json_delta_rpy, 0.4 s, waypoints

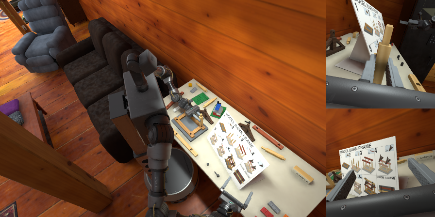R 374 -511 1012, 81 58 -7, 57 -81 -12, 110. L 368 37 896, 33 -94 2, -94 -33 1, 21. Base. Camera 110 -749 2105, 1 64 -77, 95 -24 -19

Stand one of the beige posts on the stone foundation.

{"right": {"position": {"x": 0.1, "y": 0.3, "z": -0.1}}, "left": {"position": {"x": -0.6, "y": 0.7, "z": -3.3}, "rotation": {"roll": -1.2, "pitch": -0.6, "yaw": 0.1}, "grip": 0.00}, "base": {"forward": 0.1, "left": 0.0, "turn_left": 0.0}}
